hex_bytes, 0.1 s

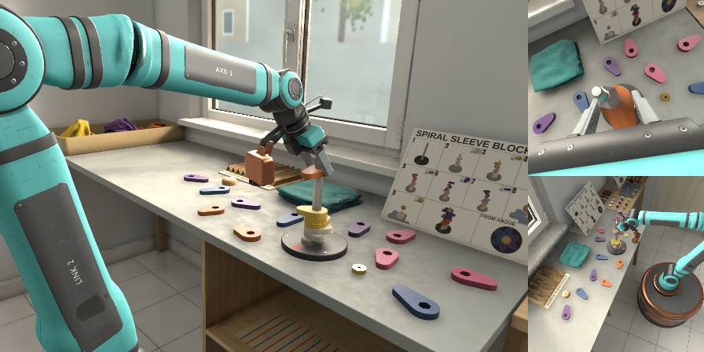R 142 256 967, 49 82 32, 55 0 -84, 55. Base. Camera 467, 1 28 96, 100 -3 0

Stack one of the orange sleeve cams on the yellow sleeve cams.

7667F88A18008008008E3800800800
